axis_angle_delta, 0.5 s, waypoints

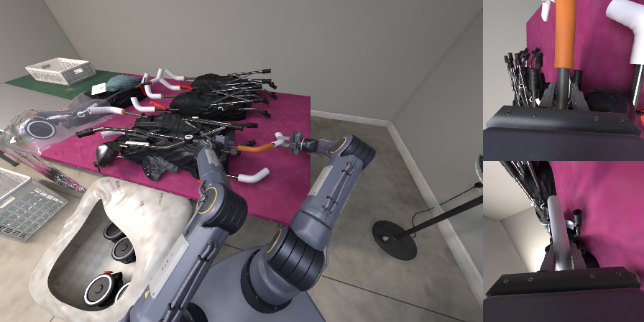R 552 -567 906, 86 44 -26, -36 14 -92, 25. L 599 -285 948, 45 -69 -57, -41 41 -82, 29. Camera 42 -42 1506, 59 -32 -74, -48 -88 0

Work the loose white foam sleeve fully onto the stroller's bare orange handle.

right position: -0.3 2.5 0.5; rotation: 0.10 0.84 0.54 0.3; gripper: 2.2
left position: 0.0 0.0 0.0; rotation: -0.63 -0.65 0.42 0.4; gripper: 1.6
